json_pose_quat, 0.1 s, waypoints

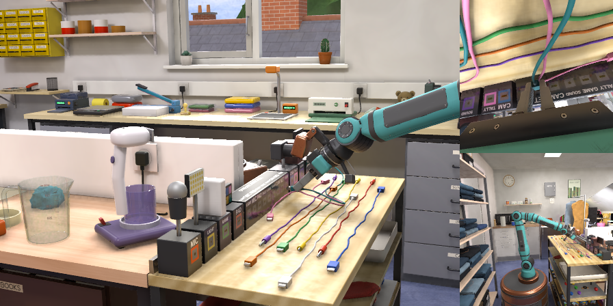R 645 81 50, 67 24 -71, -34 94 0, 14. Base. Camera -344 1385 471, 68 -70 -19, -72 -69 -3
{"arm": {"position": [0.645, 0.081, 0.050], "rotation": [0.378, -0.161, 0.909, 0.067], "gripper": 0.014}, "base": [0.000, 0.000, 0.000]}

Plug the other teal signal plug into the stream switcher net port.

{"arm": {"position": [0.655, 0.085, 0.048], "rotation": [0.385, -0.164, 0.906, 0.070], "gripper": 0.000}}
